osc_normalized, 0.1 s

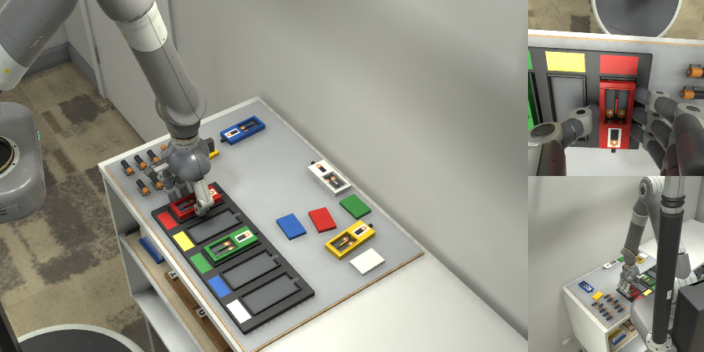R 458 21 50, 0 0 -100, -29 96 0, 44, tips 0 -34 175, 30 33 178, 0 33 178, -30 32 178. Base. Camera 299 -1163 1248, 19 70 -69, 96 -29 -2

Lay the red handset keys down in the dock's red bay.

[0.000, 0.000, 0.000, 0.000, 0.000, 0.000, 0.46, 0.000, -0.023, 0.006, 0.000, 0.015, 0.003, 0.000, 0.012, 0.003, 0.000, 0.015, 0.002, 0.000, 0.000, 0.000]
